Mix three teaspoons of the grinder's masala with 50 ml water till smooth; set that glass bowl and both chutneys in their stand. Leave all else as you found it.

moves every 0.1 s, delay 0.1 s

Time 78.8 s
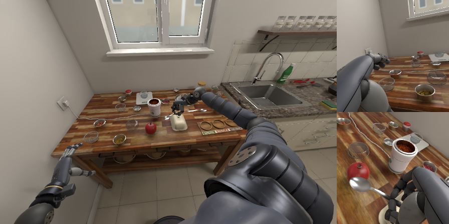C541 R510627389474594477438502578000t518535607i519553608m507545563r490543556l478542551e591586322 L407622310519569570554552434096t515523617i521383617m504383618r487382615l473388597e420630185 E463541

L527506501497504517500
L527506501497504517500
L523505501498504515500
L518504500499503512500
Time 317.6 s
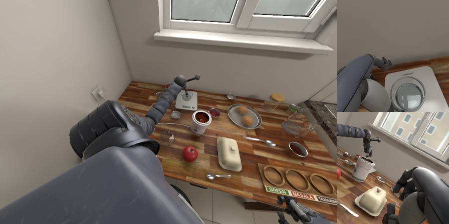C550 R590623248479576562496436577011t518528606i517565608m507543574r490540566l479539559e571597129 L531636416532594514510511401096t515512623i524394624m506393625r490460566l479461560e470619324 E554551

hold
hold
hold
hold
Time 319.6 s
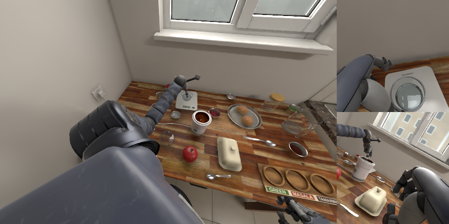C550 R590623248479576562496436577011t518528606i517565608m507543574r490540566l479539559e571597129 L531636416532594514510511401096t515512623i524394624m506393625r490460566l479461560e470619324 E554551

hold
hold
hold
hold
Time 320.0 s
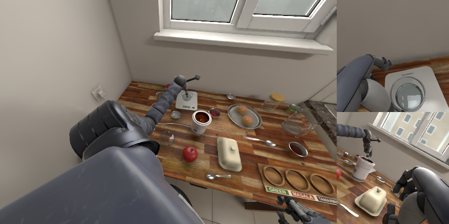C550 R590623248479576562496436577011t518528606i517565608m507543574r490540566l479539559e571597129 L531636416532594514510511401096t515512623i524394624m506393625r490460566l479461560e470619324 E554551

hold
hold
hold
hold
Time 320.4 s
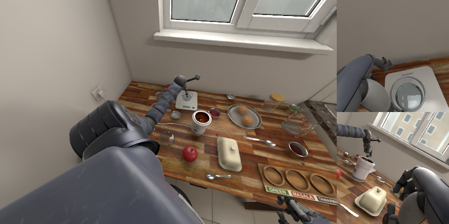C550 R590623248479576562496436577011t518528606i517565608m507543574r490540566l479539559e571597129 L531636416532594514510511401096t515512623i524394624m506393625r490460566l479461560e470619324 E554551

hold
hold
hold
hold
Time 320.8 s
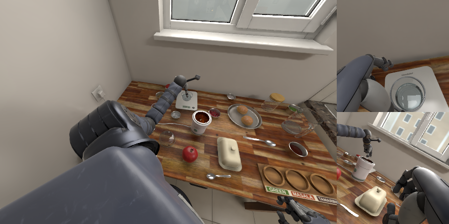C550 R590623248479576562496436577011t518528606i517565608m507543574r490540566l479539559e571597129 L531636416532594514510511401096t515512623i524394624m506393625r490460566l479461560e470619324 E554551

hold
hold
hold
hold
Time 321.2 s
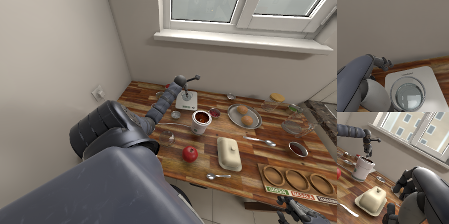C550 R590623248479576562496436577011t518528606i517565608m507543574r490540566l479539559e571597129 L531636416532594514510511401096t515512623i524394624m506393625r490460566l479461560e470619324 E554551

hold
hold
hold
hold
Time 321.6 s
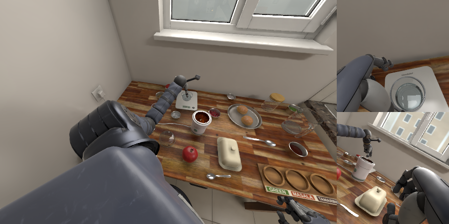C550 R590623248479576562496436577011t518528606i517565608m507543574r490540566l479539559e571597129 L531636416532594514510511401096t515512623i524394624m506393625r490460566l479461560e470619324 E554551

L501507501
L502514502
L503521502
L505525503
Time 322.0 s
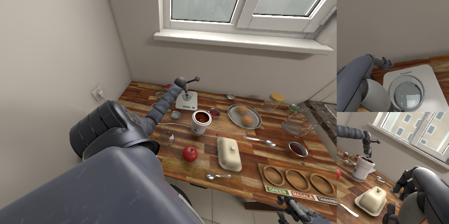C550 R590623248479576562496436577011t518528606i517565608m507543574r490540566l479539559e571597129 L532639416532594514510511401096t515512623i524394624m506393625r490460566l479461560e471619324 E554551

L507525503
L507522503
L506517503
L504512502
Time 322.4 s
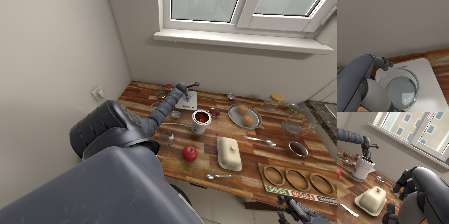C550 R590623248479576562496436577011t518528606i517565608m507543574r490540566l479539559e571597129 L534650418531594514510511401096t515512623i524394624m506393625r490460566l479461560e473620322 E554551

L502506501
hold
hold
hold
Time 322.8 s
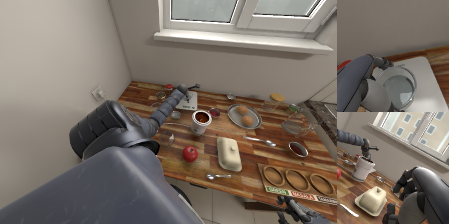C550 R590623248479576562496436577011t518528606i517565608m507543574r490540566l479539559e571597129 L535653418532594514510511401096t515512623i524394624m506393625r490460566l479461560e475620322 E554551

hold
hold
hold
hold
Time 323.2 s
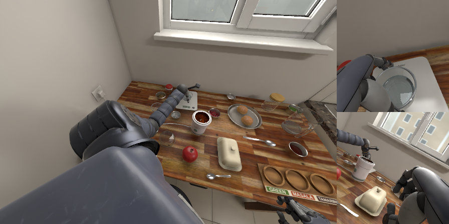C550 R590623248479576562496436577011t518528606i517565608m507543574r490540566l479539559e571597129 L535653418532594514510511401096t515512623i524394624m506393625r490460566l479461560e474620322 E554551

hold
hold
hold
hold
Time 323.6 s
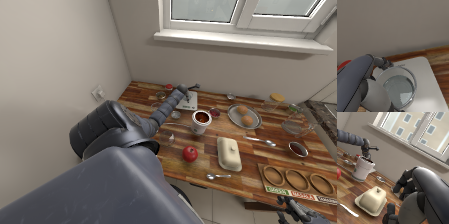C550 R590623248479576562496436577011t518528606i517565608m507543574r490540566l479539559e571597129 L535653418532594514510511401096t515512623i524394624m506393625r490460566l479461560e474620322 E554551

hold
hold
hold
hold
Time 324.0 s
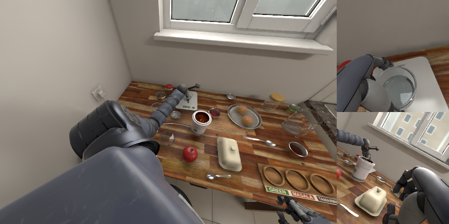C550 R590623248479576562496436577011t518528606i517565608m507543574r490540566l479539559e571597129 L535653418532594514510511401096t515512623i524394624m506393625r490460566l479461560e474620322 E554551

hold
hold
hold
hold
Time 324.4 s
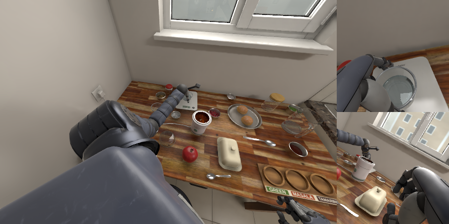C550 R590623248479576562496436577011t518528606i517565608m507543574r490540566l479539559e571597129 L535653418532594514510511401096t515512623i524394624m506393625r490460566l479461560e474620322 E554551

hold
hold
hold
hold
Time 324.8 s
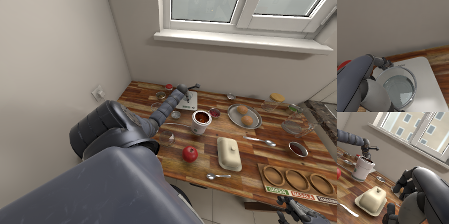C550 R590623248479576562496436577011t518528606i517565608m507543574r490540566l479539559e571597129 L535653418532594514510511401096t515512623i524394624m506393625r490460566l479461560e474620322 E554551

hold
hold
hold
hold
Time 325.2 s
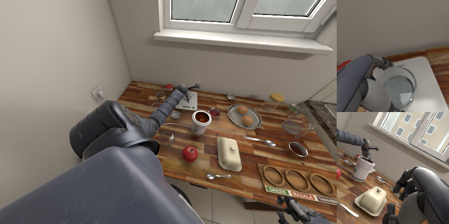C550 R590623248479576562496436577011t518528606i517565608m507543574r490540566l479539559e571597129 L535653418532594514510511401096t515512623i524394624m506393625r490460566l479461560e474620322 E554551

hold
hold
hold
hold
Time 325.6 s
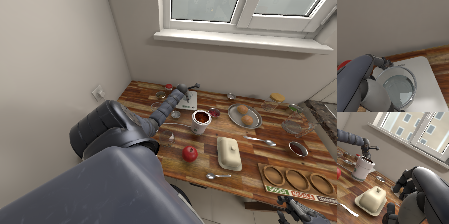C550 R590623248479576562496436577011t518528606i517565608m507543574r490540566l479539559e571597129 L535653418532594514510511401096t515512623i524394624m506393625r490460566l479461560e474620322 E554551

hold
hold
hold
hold
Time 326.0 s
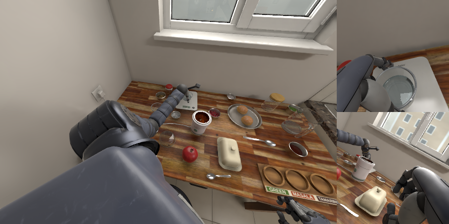C550 R590623248479576562496436577011t518528606i517565608m507543574r490540566l479539559e571597129 L535653418532594514510511401096t515512623i524394624m506393625r490460566l479461560e474620322 E554551

hold
hold
hold
hold
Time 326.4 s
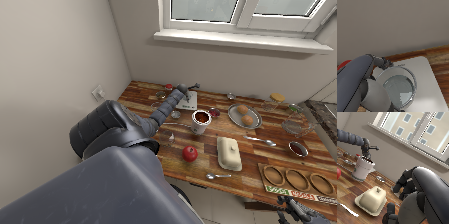C550 R590623248479576562496436577011t518528606i517565608m507543574r490540566l479539559e571597129 L535653418532594514510511401096t515512623i524394624m506393625r490460566l479461560e474620322 E554551

hold
hold
hold
hold
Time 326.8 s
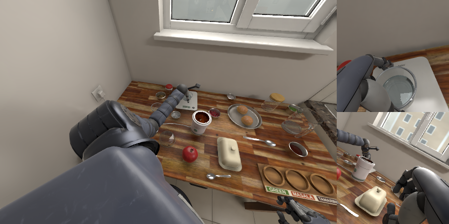C550 R590623248479576562496436577011t518528606i517565608m507543574r490540566l479539559e571597129 L535653418532594514510511401096t515512623i524394624m506393625r490460566l479461560e474620322 E554551

hold
hold
hold
hold
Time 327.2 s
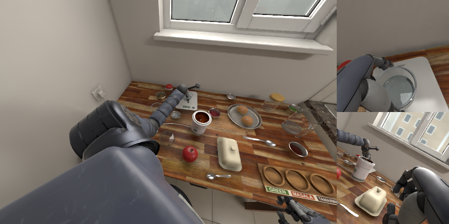C550 R590623248479576562496436577011t518528606i517565608m507543574r490540566l479539559e571597129 L535653418532594514510511401096t515512623i524394624m506393625r490460566l479461560e474620322 E554551

hold
hold
hold
hold
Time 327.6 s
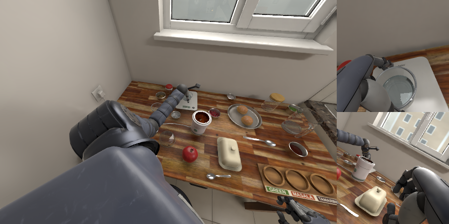C550 R590623248479576562496436577011t518528606i517565608m507543574r490540566l479539559e571597129 L535653418532594514510511401096t515512623i524394624m506393625r490460566l479461560e474620322 E554551

hold
Lt500492501i500506501m500504500
Lt500484501i500515501m500512500
Lt500485501i500515501m500512500
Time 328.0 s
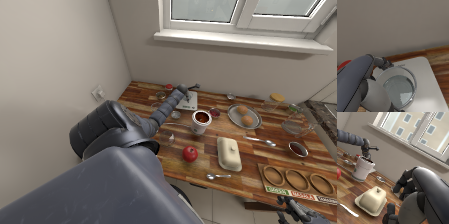C550 R590623248479576562496436577011t518528606i517565608m507543574r490540566l479539559e571597129 L535653418532594514510511401096t515511623i524396625m506394625r490460566l479461560e474620322 E554551

Lt500499500i500499500m500512500
Lt500494501i499503501m501500500r500500499l500500499
Lt501486502i499509502m500501501r500500497l500500497
L500499500t501476501i499514502m500504500
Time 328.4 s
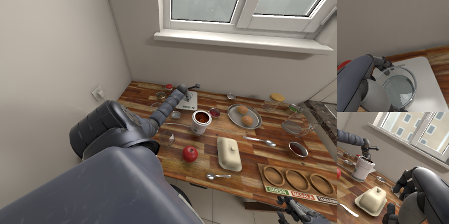C550 R590623248479576562496436577011t518528606i517565608m507543574r490540566l479539559e571597129 L535653418532594514510511401085t515503624i524401625m506405625r490460566l479461560e474620322 E554551

L500494500t501479501i499514502m500507500r500500497l501500497
L500488500t501480500i499516501m500508499r500500497l501499498
L500479499r500500497l501499498
L499471496500502500500m500508500r500500497l500499498
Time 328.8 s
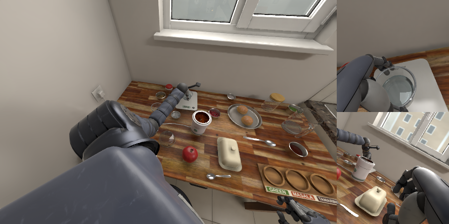C551 R590623248479576562496436577011t518528606i517565608m507543574r490540566l479539559e571597129 L535650418531594514510511401080t515499625i524402625m506405626r490460563l479460556e474619322 E554551

L499467488500505500500
L499468480500509500500m500507500r500499497l500500498
L498467473500513500500e478499500
L497463469500515500500r500499497l500499498e475498502
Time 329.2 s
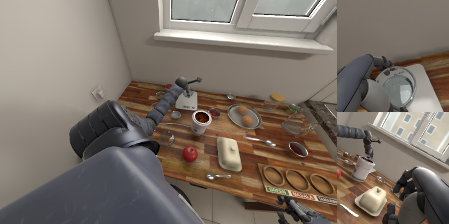C550 R590623248479576562496436577011t518528606i517565608m507543574r490540566l479539559e571597129 L535638413532594512503512401080t515499624i524403625m506406625r490459560l479460554e471619323 E554551

L498462466500516500500
L498462465499517500500
L498462465499517500500r499499499l500499499
L499463467500517500500
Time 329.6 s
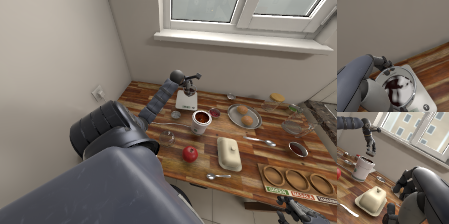C550 R590623248479576562496436577011t518528606i517565608m507543574r490540566l479539559e571597129 L534620397534594503477512403080t515499624i524403625m506406625r490459557l478459552e461618324 E554551

L498469473500514500500
L499477480499510500500
L500488489
L500495496
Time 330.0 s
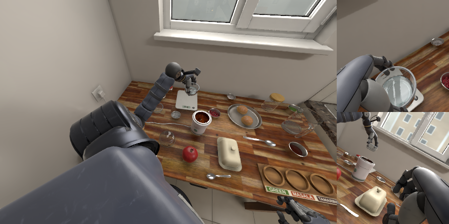C550 R590623248479576562496436577011t518528606i517565608m507543574r490540566l479539559e571597129 L534608386534594497461512409080t515499624i524403625m506406625r490458556l478458551e457616327 E554551

L500499499500501500500
hold
hold
hold
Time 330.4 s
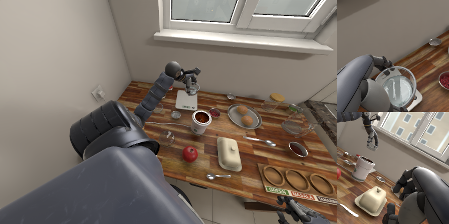C550 R590623248479576562496436577011t518528606i517565608m507543574r490540566l479539559e571597129 L534608385534594497460512409080t515499624i524403625m506406625r490458556l478458551e457615327 E554551

B500500497
B500500492
B500500485
B500500478
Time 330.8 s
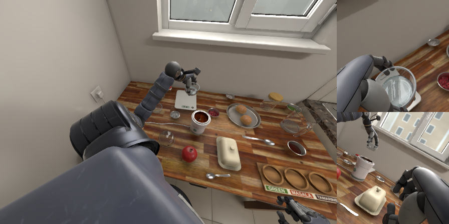C551 R590623248479576562496436577011t518528606i517565608m507543574r490540566l479539559e572597129 L534608385534594497460511409080t515499624i524403625m506406625r490458556l478458551e456615326 E554551

R500500499 B500500471
Lt503479500i498514502r500499499 B500500465
R500500499 L501499500 B500500459
B500500453
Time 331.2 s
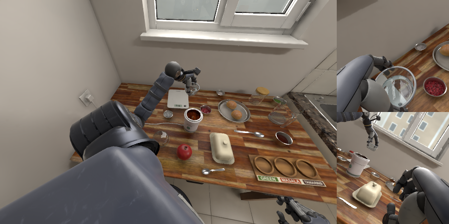C550 R590623248479576562496436577011t518528606i517565608m507543574r490540566l479539559e572597130 L534608386534594497460511409080t515499624i524403625m506406625r490457556l478458551e455615326 E554551

R500500499 B500500447
L500499499t500480501i499516502 B500500442
B500500437
L501499499 B500500433
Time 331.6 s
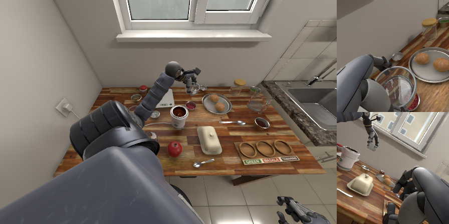C551 R590623248479576562496436577011t518528606i517565608m507543574r490540566l479539559e571597129 L534608386534594497460511409080t516499624i524402625m506406625r490457556l478458551e457615327 E554551

R500500499 B500500429
B500500425
B500500422
B500500419
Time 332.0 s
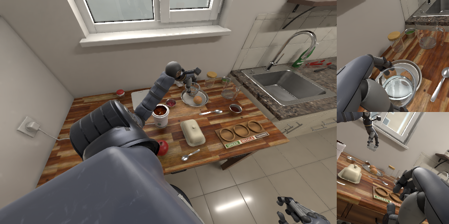C551 R590623247479576562496436577011t518528606i517565608m507543574r490540566l479539559e573597131 L534608385534594497460511409080t515499625i524403625m506406625r490457556l478458551e454615326 E554551

L500499499 B500500418
B500500416
B500500415
B500500414
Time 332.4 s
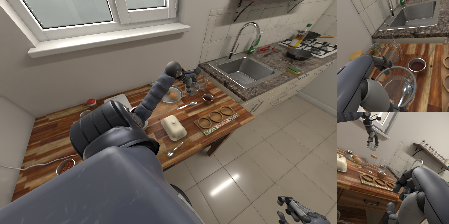C550 R590623248479576562496436577011t518528606i517565608m507543574r490540566l479539559e574597131 L534608385534594497460511409080t515499625i524403625m506406625r490457556l478458551e454615326 E554551

B500500415
B500500416
B500500418
B500500420
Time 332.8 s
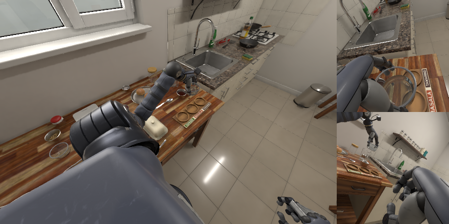C550 R590623248479576562496436577011t518528606i517565608m507543574r490540566l479539559e573597131 L534608385534594497460511409080t515499625i524403625m506406625r490457556l478458551e454615326 E554551

B500500422
B500500425
B500500429
B500500433
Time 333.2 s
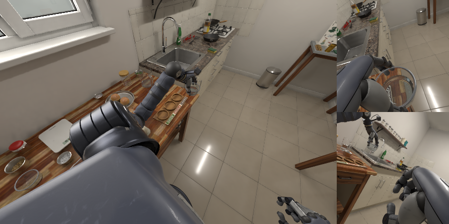C550 R590623248479576562496436577011t518528606i517565608m507543574r490540566l479539559e573597131 L534608385534594497460511409080t515499625i524403625m506406625r490457556l478458551e455615326 E554551

B500500437
B500500442
L498500500 B500500448
B500500454
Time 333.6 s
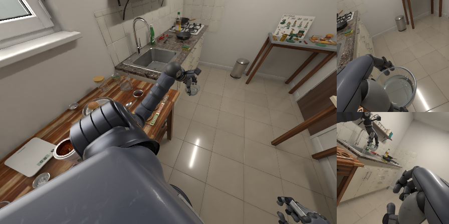C550 R590623248479576562496436577011t518528606i517565608m507543574r490540566l479539559e571597129 L534608385534594497460511409080t515499625i524403625m506406625r490457556l478458551e457615327 E554551

L499499500 B500500460
B500500466
R500500501 L499499500 B500500473
B500500479
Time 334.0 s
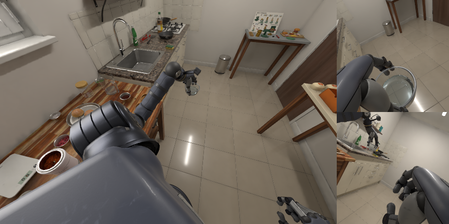C550 R590623248479576562496436577011t518528606i517565608m507543574r490540566l479539559e572597129 L534608385534594497460511409080t515499625i524403625m506406625r490457556l478458551e456615327 E554551

B500500486
R499500501 L498500501 B500500493
B502500501
R499499500 L499499500 B506500508
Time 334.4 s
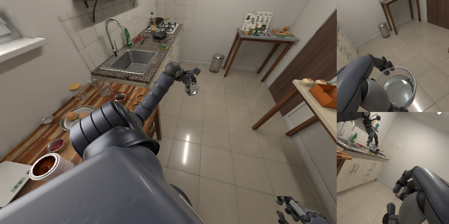C550 R590623248479576562496436577011t518528606i517565608m507543574r490540566l479539559e571597129 L533608386534594497460511409080t515499625i524403625m506406625r490457556l478458551e457615327 E554551

B512500516
Lt500480500m501506500 B518500523
R502501502 L501501502 B524501531
B530501538
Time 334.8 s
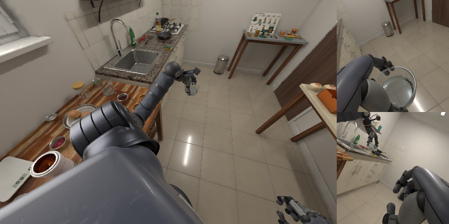C550 R590623248479576562496436577011t518528606i517565608m507543574r490540566l479539559e571597129 L534608386534594497460512409080t515499625i524403625m506406625r490457556l478458551e457615327 E554551

B535501544
R500500501500499500500 B540502549
R500500501 L500500501 B545502557
B549503561
